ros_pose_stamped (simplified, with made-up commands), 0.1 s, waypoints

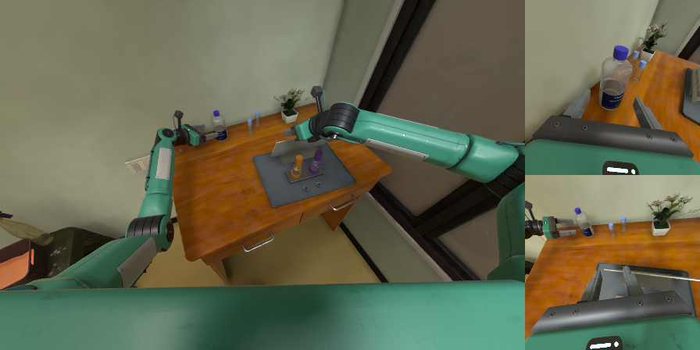R 667 -118 229, 63 42 -65, 56 -83 0, 40. L 849 235 84, 71 -60 -37, -65 -76 0, 81. Base. Head -1 52. Camera 131 -2 664, 62 -1 -79, -2 -100 0
right_pose: {position: {x: 0.6669, y: -0.1181, z: 0.2286}, orientation: {x: -0.868, y: -0.264, z: -0.402, w: 0.122}}
right_gripper: {position: 0.0405}
left_pose: {position: {x: 0.8493, y: 0.2350, z: 0.0841}, orientation: {x: 0.777, y: -0.286, z: 0.527, w: 0.192}}
left_gripper: {position: 0.0813}
base: {forward: 0.0000, left: 0.0000, turn_left: 0.000}
head: {pan: -0.019, tilt: 0.903}

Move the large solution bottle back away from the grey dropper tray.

right_pose: {position: {x: 0.6668, y: -0.1181, z: 0.2288}, orientation: {x: -0.870, y: -0.261, z: -0.401, w: 0.123}}
left_pose: {position: {x: 0.8327, y: 0.2500, z: 0.1254}, orientation: {x: 0.775, y: -0.289, z: 0.526, w: 0.197}}
head: {pan: -0.028, tilt: 0.892}
